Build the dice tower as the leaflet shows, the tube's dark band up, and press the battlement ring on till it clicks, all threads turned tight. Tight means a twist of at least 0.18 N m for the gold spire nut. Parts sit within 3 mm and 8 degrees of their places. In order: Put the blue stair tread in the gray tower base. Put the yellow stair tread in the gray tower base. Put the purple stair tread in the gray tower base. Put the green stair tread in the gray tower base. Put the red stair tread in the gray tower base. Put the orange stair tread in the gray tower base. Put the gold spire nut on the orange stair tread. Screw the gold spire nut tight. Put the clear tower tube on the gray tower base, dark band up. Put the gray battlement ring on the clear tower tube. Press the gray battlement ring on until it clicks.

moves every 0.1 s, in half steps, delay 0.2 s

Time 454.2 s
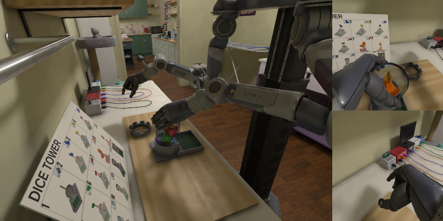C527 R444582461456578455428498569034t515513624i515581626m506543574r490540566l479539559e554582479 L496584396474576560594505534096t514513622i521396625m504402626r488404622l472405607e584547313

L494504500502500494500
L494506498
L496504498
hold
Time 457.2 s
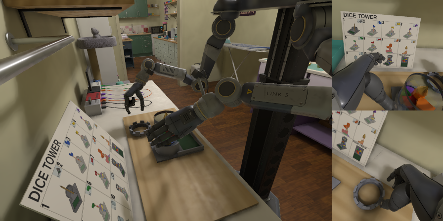C527 R456598442515595473412499452034t515513624i515581626m506543574r490540566l479539559e541578485 L496581369463576553582500557096t515524617i521383617m504382619r487382615l472388597e598539308

R521522470511448511500 L501494438498484500500e520488496
R518520473509454511500 L503494462500488500500e512492497
R514516481505462510500
R511508489502474506500 L502498498
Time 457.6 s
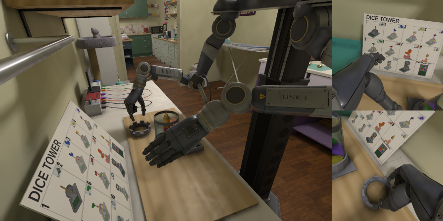C527 R460604435516598488439500421034t515513624i515581626m506543574r490540566l479539559e536576486 L494581351456577547573500569096t515524617i521383617m504382619r487382615l472388597e605536306

R506502496
R502500500500498500500
L502500502
hold
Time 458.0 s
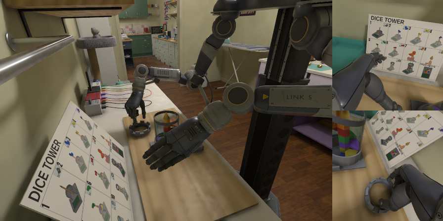C527 R462606432513599493456500410034t515513624i515581626m506543574r490540566l479539559e534575486 L495580348455577546571499571096t515524617i521383617m504382619r487382615l472388597e606536306

hold
hold
R502500504
hold
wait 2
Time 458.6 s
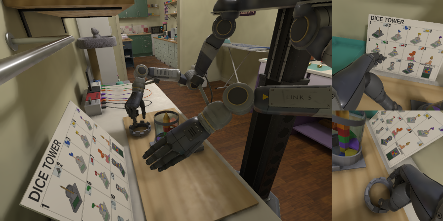C527 R462606433513599493456500410034t515513624i515581626m506543574r490540566l479539559e534575486 L495581349455577546571499570096t515524617i521383617m504382619r487382615l472388597e606536306

Rt500498500i500503499m500500501
Rt500487500i501516497m499504512r500499505l500500501
Rt500470496i503533491m498525534r498509529l501500515
Rt500459487i505537488m497565538r495543548l497521541
Rt500463482i505531485m499579521r494581536l490561540
Ri504519488m500559502r496576513l489584509
